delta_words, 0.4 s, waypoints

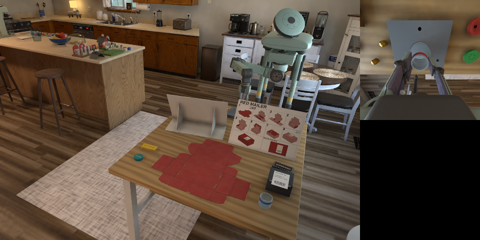R 517 814 1810, 0 100 0, -89 0 45, 38. Base. Camera 927, 1 48 88, 100 -2 0

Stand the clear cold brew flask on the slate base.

R down 9 close 8 B500500500
